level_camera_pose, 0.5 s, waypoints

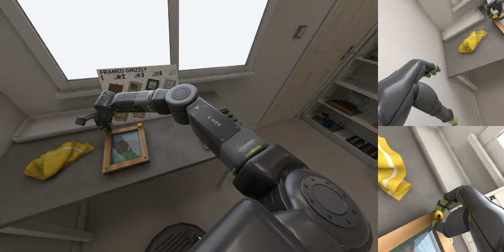R -383 487 436, 0 100 0, -85 0 52, 17, tips 15 29 125, 24 62 125, 7 61 125, -10 43 56, -22 42 51. L -480 195 -114, 0 100 0, 59 0 -81, 96, tips 15 12 123, 21 -106 124, 4 -106 125, -13 -107 122, -28 -104 102. Base. Head -36 41. Camera 542, 4 71 71, 100 -6 0
R404622359500600500415500552017t500500500i500500500m500500500r500500500l500500500 L380549222500600500559500419096t500500500i500500500m500500500r500500500l500500500 B500500500 E500500

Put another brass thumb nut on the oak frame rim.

R404623359500600500416500554002t500512497i499496499m499494497l501499501
